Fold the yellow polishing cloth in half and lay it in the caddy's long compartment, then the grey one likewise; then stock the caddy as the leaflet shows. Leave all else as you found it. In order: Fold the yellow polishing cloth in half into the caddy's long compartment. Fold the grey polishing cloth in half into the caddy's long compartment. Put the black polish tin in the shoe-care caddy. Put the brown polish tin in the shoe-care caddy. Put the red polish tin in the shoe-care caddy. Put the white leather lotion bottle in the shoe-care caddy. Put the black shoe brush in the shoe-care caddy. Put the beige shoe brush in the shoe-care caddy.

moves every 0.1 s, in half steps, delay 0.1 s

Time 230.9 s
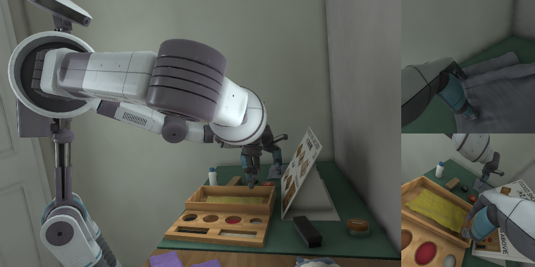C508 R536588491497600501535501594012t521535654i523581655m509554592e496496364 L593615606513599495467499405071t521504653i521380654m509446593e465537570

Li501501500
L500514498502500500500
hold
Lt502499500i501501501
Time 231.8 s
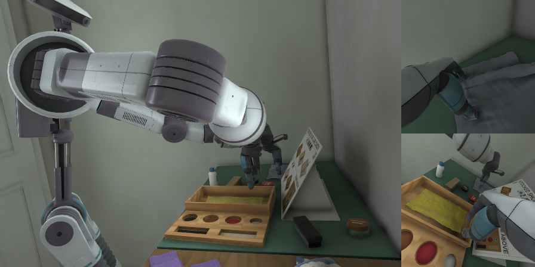C508 R536588491497600501535501594012t521535654i523581655m509554592e496496364 L593615606513599495467499405071t521504653i521380654m509446593e465537570

Li502502501
hold
hold
L496516500t503502500i502498501
L488516501i502497501
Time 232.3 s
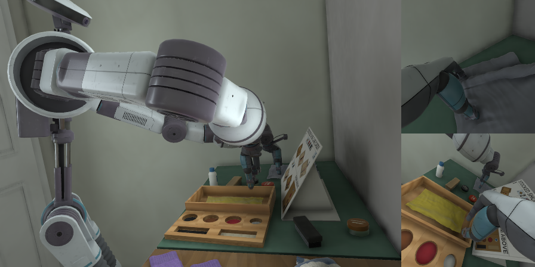C508 R536588491497600501535501594012t521535654i523581655m509554592e496496364 L593615606513599495467499405070t522504654i522381655m509446593e464537570

L476516505t502503500i501496500
L467518510498500502500t500504500
L461520513t497505499i498497499
L459522513t495504499
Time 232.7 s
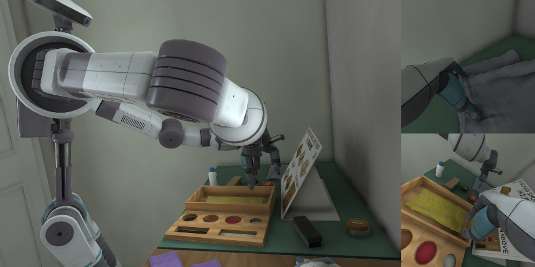C508 R537588491497600501535500594012t521535654i523581655m509554592e496496364 L588615606514599495467500406075t528506654i525376655m509446593e457546574

L459522513t494502499i496500499
L457524513t493496501i496505501m500500499
L458524515t493492502i496509502m500501496
L455526513t493491502i496509502
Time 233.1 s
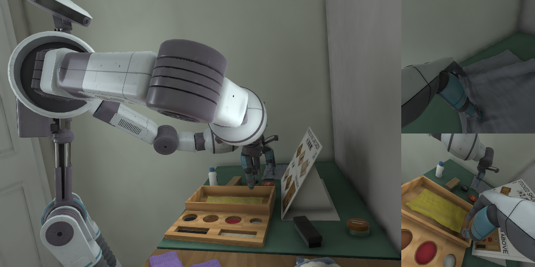C508 R536588491497600501535500594012t521535654i523581655m509554592e496496364 L582615608515599495467500406074t529506654i525377655m509446592e449553578

L458528515t493492501m500500496
L461530513t493490501i497510502m500500496
L467530512t492490501i497511502m500500496
Lt491492500i497509501m500500496
